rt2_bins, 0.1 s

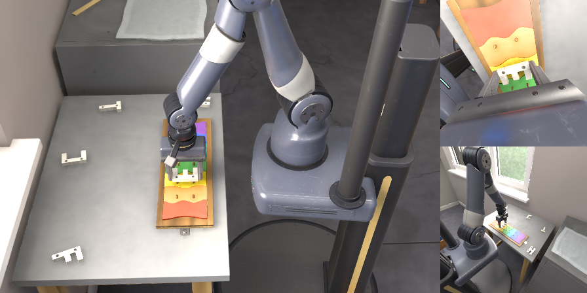R 350 99 897, 0 -1 -100, 99 12 0, 66. Base. Camera 174 1019 1921, 7 -71 -70, -100 -9 0

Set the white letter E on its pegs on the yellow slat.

0 128 128 125 127 128 127 127 128 128 128
